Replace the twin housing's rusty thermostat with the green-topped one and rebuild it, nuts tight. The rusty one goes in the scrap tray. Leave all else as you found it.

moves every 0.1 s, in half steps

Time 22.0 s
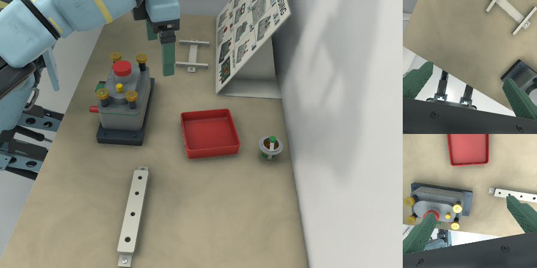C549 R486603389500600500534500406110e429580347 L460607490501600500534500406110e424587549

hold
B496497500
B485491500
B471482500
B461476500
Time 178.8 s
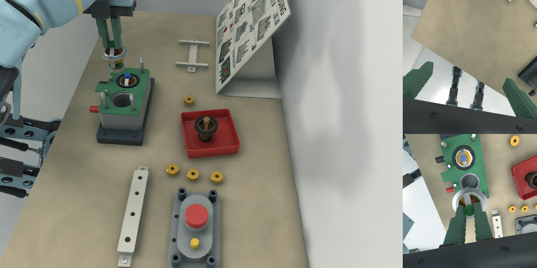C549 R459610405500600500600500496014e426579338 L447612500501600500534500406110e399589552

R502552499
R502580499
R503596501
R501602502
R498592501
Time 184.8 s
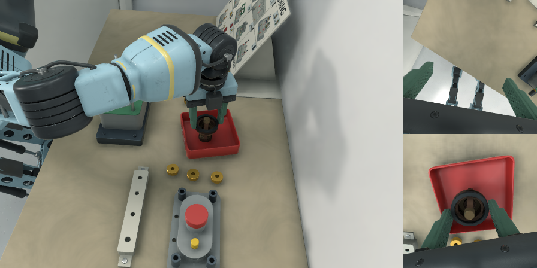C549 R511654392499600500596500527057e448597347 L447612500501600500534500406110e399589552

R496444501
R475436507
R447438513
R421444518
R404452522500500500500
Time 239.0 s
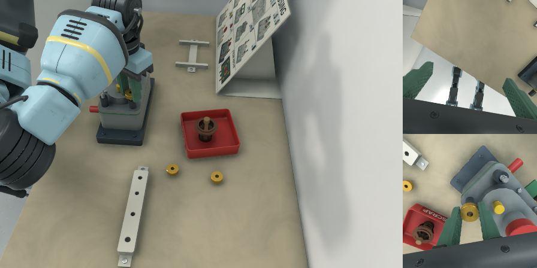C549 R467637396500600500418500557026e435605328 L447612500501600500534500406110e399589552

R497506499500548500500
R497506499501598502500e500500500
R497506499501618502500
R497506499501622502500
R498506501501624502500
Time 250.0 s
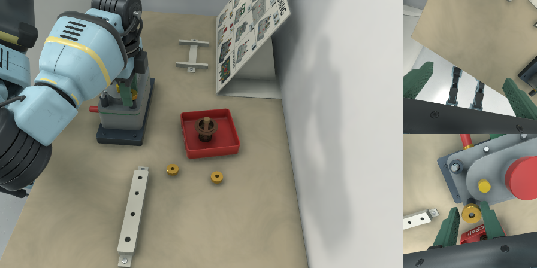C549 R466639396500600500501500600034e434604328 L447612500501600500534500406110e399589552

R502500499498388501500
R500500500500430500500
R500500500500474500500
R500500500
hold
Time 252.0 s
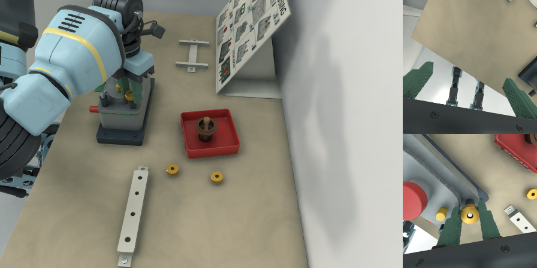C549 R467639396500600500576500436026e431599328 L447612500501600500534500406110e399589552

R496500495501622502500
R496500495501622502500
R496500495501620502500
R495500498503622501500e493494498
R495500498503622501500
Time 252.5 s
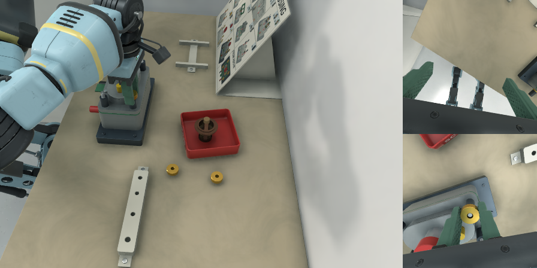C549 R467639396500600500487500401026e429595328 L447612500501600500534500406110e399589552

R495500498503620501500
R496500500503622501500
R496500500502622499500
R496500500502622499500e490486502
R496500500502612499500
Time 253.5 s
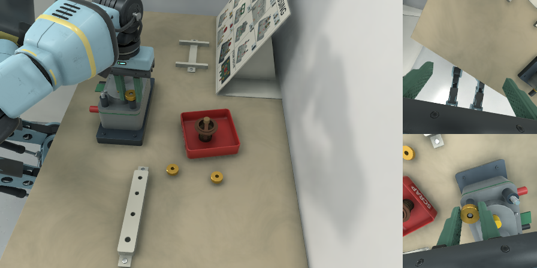C549 R467639395500600500401500511026e426589329 L447612500501600500534500406110e399589552

R498500501500402500508
R500500500500382500500
R500500500500380500500e513524495
R500500500497380499500
R500502500497380499500
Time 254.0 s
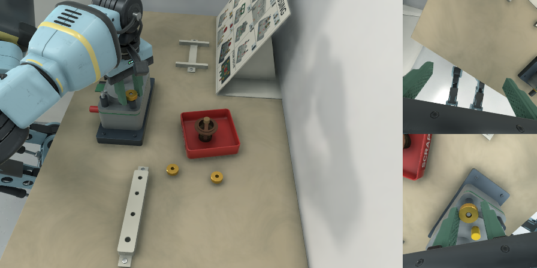C549 R467639396500600500438500421034e428594328 L447612500501600500534500406110e399589552

R500500500500380500500
R500500500500380500500
R501500497500380500500e510518498
R500500500498380501500
R500500500497380499500
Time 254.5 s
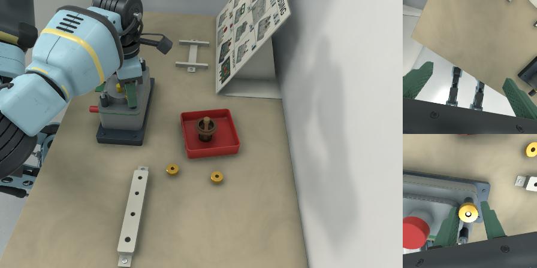C549 R467639396500600500544500410034e430598328 L447612500501600500534500406110e399589552

R500500500499380498500
R499500498498380501500e508514499
R500500500498380501500
R500500500500380500500
R500500500500380500500
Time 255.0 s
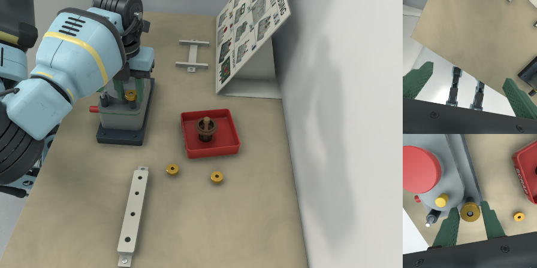C549 R466639396500600500600500499034e432601328 L447612500501600500534500406110e399589552

R500500500497380499500e509512501
R500500500497380499500
R500502500500380500500
R500500500500380500500
R500500500500380500500
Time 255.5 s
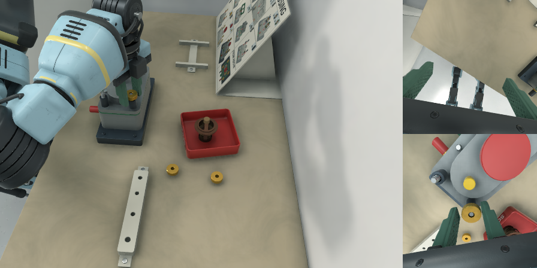C549 R466639396500600500544500590034e433603328 L447612500501600500534500406110e399589552

R502500499498380501500e507510502
R502500499497380499500
R500500500499380498500
R500500500500380500500
R499500498498388501500e506512500
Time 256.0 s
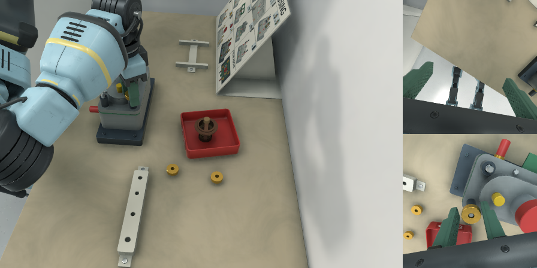C549 R467639396500600500439500579034e434605328 L447612500501600500534500406110e399589552

R500500500500428500500
R500500500500474500500
hold
hold
R499500503500550500466
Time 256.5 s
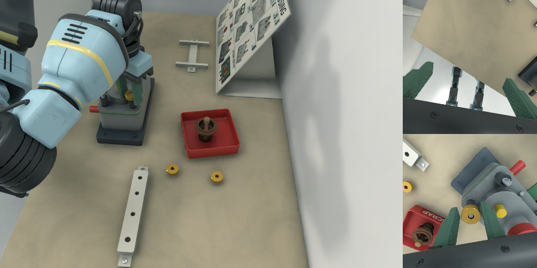C549 R467639395500600500417500556034e435606328 L447612500501600500534500406110e399589552

R499500503502600499500
R498500501502618499500
R502500499503620501500
R502500499501620502500e497496499
R501500497502620499500
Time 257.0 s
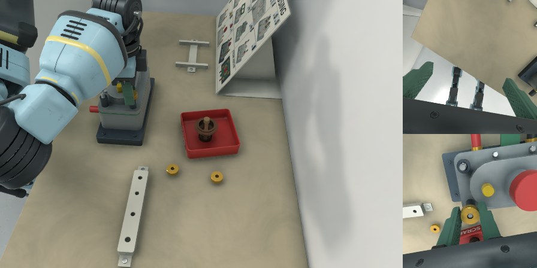C549 R466639396500600500505500600027e434604328 L447612500501600500534500406110e399589552

R501500497502620499500
R501500497500622500500
R501500496502622499500e496496499
R501500496502620499500
R500500494502620499500
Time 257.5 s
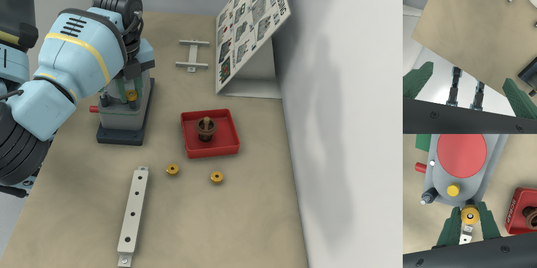C549 R467639397500600500592500540027e433602328 L447612500501600500534500406110e399589552

R500500494500622500500
R498500494501622502500
R498500494501620502500e494496496
R495500493501620502500
R495500493501620502500
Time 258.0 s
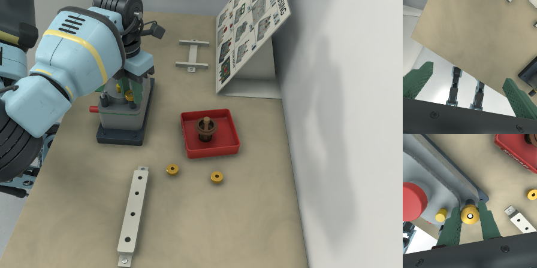C549 R467639396501600501576500435027e431599328 L447612500501600500534500406110e399589552

R494500496501620502500
R494500496501620504500e494490500
R492500496501620504500
R493500498501620504500
R493500498501620504500e494490500
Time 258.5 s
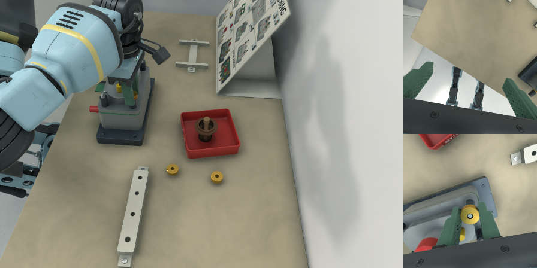C549 R467639396501600500475500403027e429595328 L447612500501600500534500406110e399589552

R494500500503620501500
R494500500503620501500
R494500500503620501500
R494500502503620501500
R494500502502610499500e490486502
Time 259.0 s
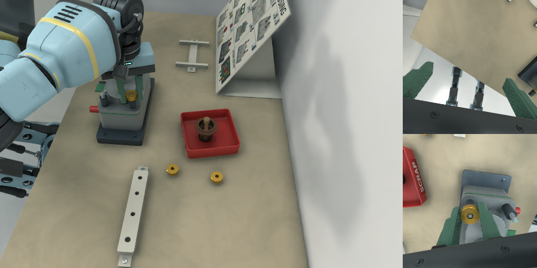C549 R467639395500600499402500480027e426590329 L447612500501600500534500406110e399589552

R497500503502570499500
R497500503502526499500
hold
hold
R497500503500450500510
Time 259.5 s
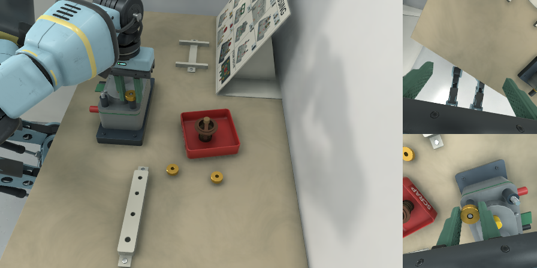C549 R467639395500600499401500512027e426589330 L447612500501600500534500406110e399589552

R497500503500400500507
R497500503500378500500
R500500500500378500500e512526493
R501500497500380500500
R502500499500382500500
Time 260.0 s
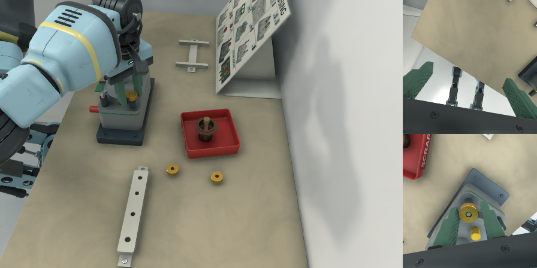C549 R466639396500600500439500421034e428594328 L447612500501600500534500406110e399589552

R500500500499380498500
R500500500500380500500
R500500500498380501500e510516498
R500500500497380499500
R500502500497380499500
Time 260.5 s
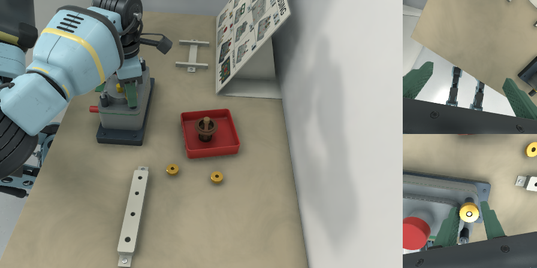C549 R466639396500600500533500406034e431598328 L447612500501600500534500406110e399589552

R500500500498380501500
R500500500498380501500e508514499
R500500500500380500500
R500500500500380500500
R499500498498380501500
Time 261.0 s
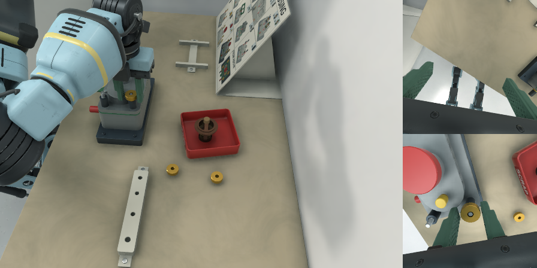C549 R466639396500600500600500500034e432601328 L447612500501600500534500406110e399589552

R500500500497380499500
R500500500500380500500e508514499
R500500500500380500500
R502502499500380500500
R500500500497380499500
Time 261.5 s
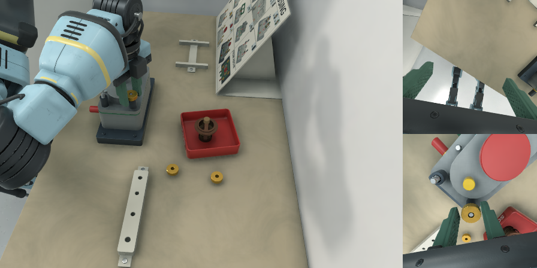C549 R466639396500600500544500590034e434603328 L447612500501600500534500406110e399589552

R500500500497380499500
R500500500500380500500e506514500
R499500498500380500500
R499500498500380500500
R500500500498388501500
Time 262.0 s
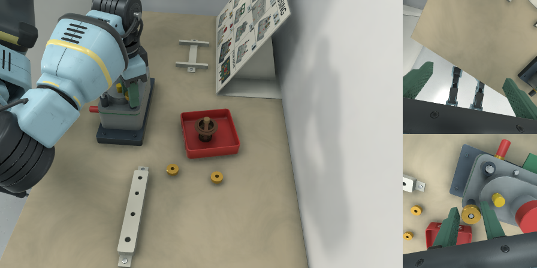C549 R466639396500600500448500586034e435606328 L447612500501600500534500406110e399589552

R500500500498428501500
hold
hold
hold
R501500502502550499466
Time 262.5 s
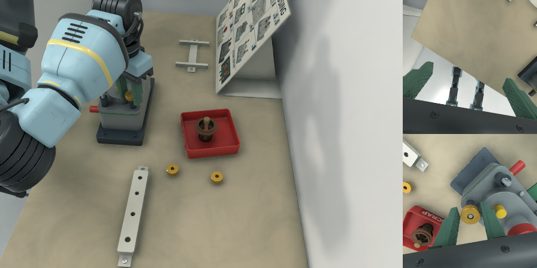C549 R466639396500600500417500556034e435606328 L447612500501600500534500406110e399589552

R501500502502598499500e500500500
R500500500500618500500
R500500500500620500500
R501500497502622499500
R501500497502622499500
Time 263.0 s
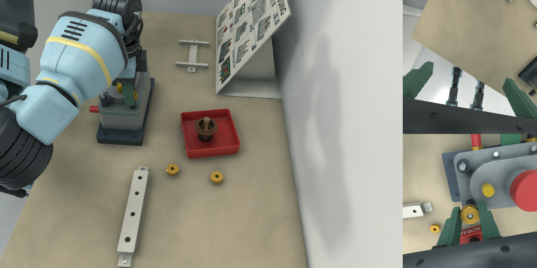C549 R466639396500600500505500600026e434604328 L447612500501600500534500406110e399589552

R501500497500620500500e497496499
R501500497500620500500
R501500496502620499500
R501500496502620499500
R500500494502620499500
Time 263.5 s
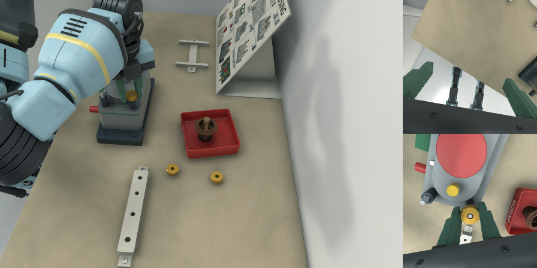C549 R467639397500600500592500540026e433601328 L447612500501600500534500406110e399589552

R500500494500620500500e495496498
R498500494500620500500
R498500494501620502500
R496500495501622502500
R496500495501622502500
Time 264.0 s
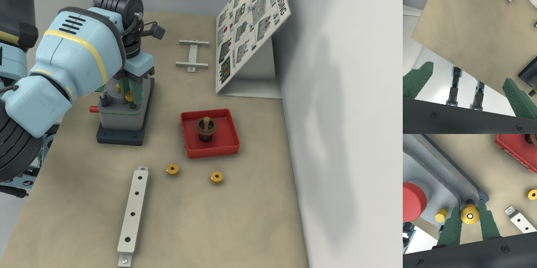C549 R467639396500600501583500444026e431599328 L447612500501600500534500406110e399589552

R494500496501620502500e495496498
R494500496501620502500
R494500496501620502500
R495500498503620501500
R495500498503622501500
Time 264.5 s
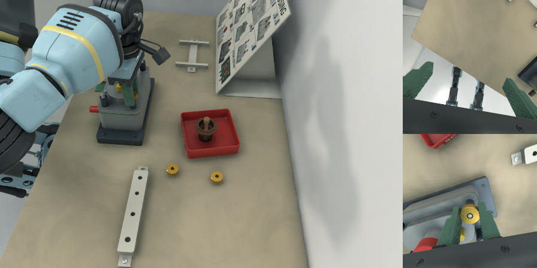C549 R467639396501600500487500401026e429596328 L447612500501600500534500406110e399589552

R496500500503624501500e492488501
R499500498501624502500
R499500496501622502500
R499500496501624502500
R497500499500614500500e491484503
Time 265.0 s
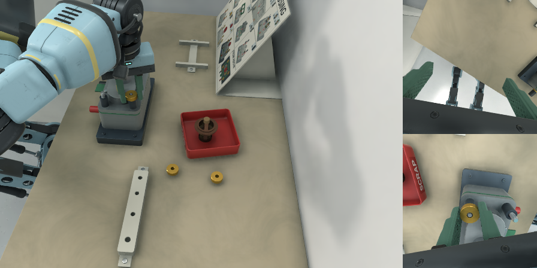C549 R467640396500600500402500479028e427591329 L447612500501600500534500406110e399589552

R497500499500574500500
hold
hold
hold
R497500499500500500514
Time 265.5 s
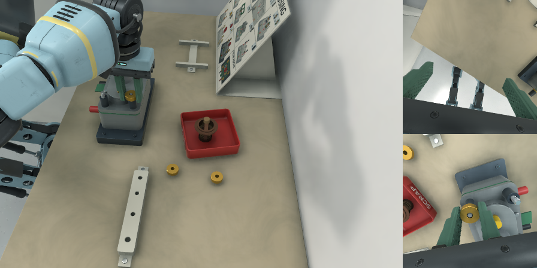C549 R467640396500600500401500511026e426590329 L447612500501600500534500406110e399589552

hold
hold
hold
R500488500500486500500
R500466500500460500500
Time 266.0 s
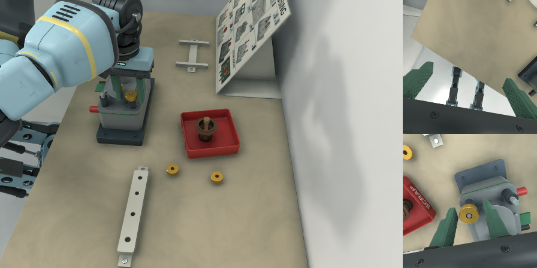C549 R466639396500600500400500508040e426590329 L447612500501600500534500406110e399589552

R507456495500432500500
R522462485498412501500
R540478475498402501500e519522499
R555498463500402500500e524534495
R563514456500406500500e519534493
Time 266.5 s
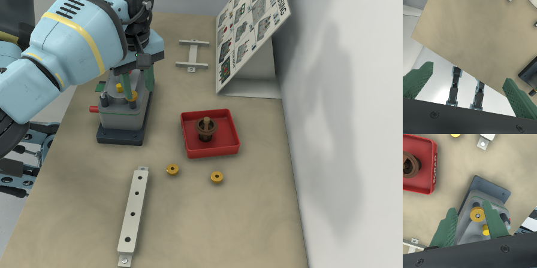C549 R472631392500600500418500442040e429593329 L447612500501600500534500406110e399589552

R566522454499408498500e516526498
R567526456497410499500e518522502
R567528456498410501500e518522504
R567532456500410500500
R565534457499412498500
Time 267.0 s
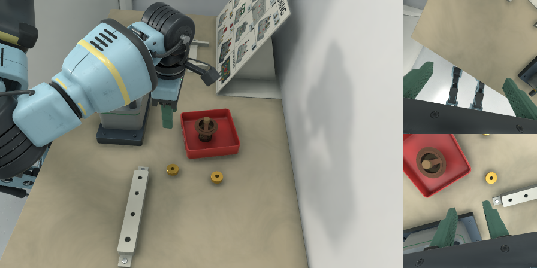C549 R492638379499600501497501400040e434600330 L447612500501600500534500406110e399589552

R565534457499412498500
R565536457499410498500
R564538460499410498500
R562538460499408498500
R559538463499408498500
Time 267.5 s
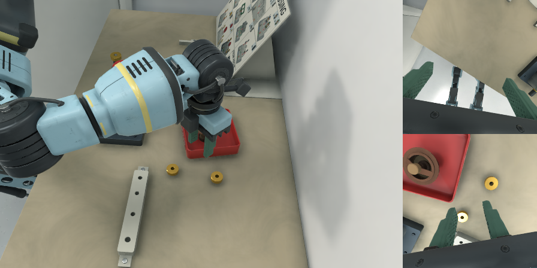C549 R509648367499600501572501431040e440603333 L447612500501600500534500406110e399589552

R550536469499414498500
R538534475499426498500
R524526485499448498500
R511512494499474498500
hold
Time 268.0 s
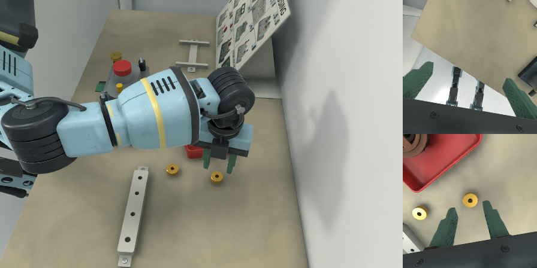C549 R518656361500600500598500480040e444606337 L447612500501600500534500406110e399589552

hold
hold
R502526499
R502550499
R502556499
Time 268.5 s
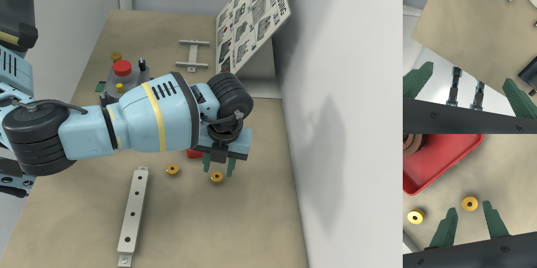C549 R518661361500600500598500480040e444607336 L447612500501600500534500406110e399589552

R500544500
R500526500
hold
hold
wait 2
R500500500500500500460
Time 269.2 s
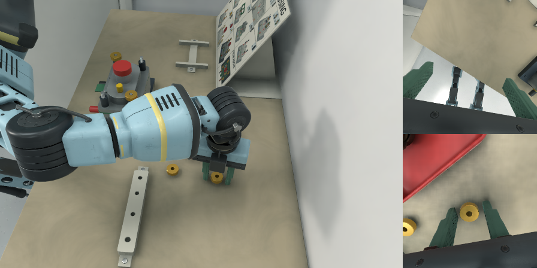C549 R518667361500600500598500480040e444609336 L447612500501600500534500406110e399589552

hold
hold
hold
R500494500500498500500
R500472500500480500500e500498500
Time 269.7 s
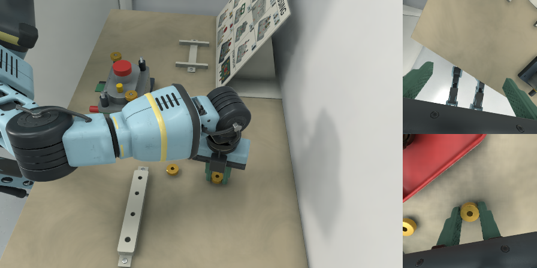C549 R518667361500600500598500481027e444609336 L447612500501600500534500406110e399589552

R496448508500460500500e499490503
R473436537498438501500e494480500
R449432570498422501500e488476496
R435434590500416500500e488478496
R431440596500414500500
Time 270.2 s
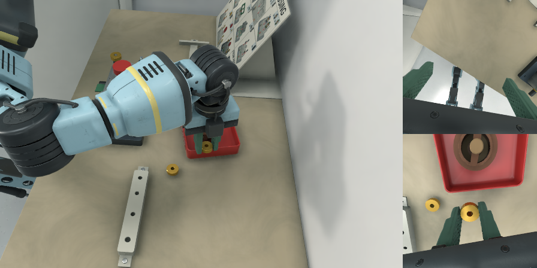C549 R509651374500600500592500538027e442605335 L447612500501600500534500406110e399589552

R428446599501414502500
R428448601501414502500
R427450603501414502500
R425452604500414500500
R425456604500414500500e514470539
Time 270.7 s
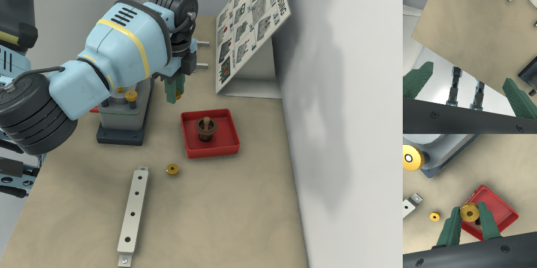C549 R490637401501600499537500593027e443596340 L447612500501600500534500406110e399589552

R423460605501414502500
R424468607501416502500
R425476604500414500500
R437496589500414500500
R453518568499414503500e524502542
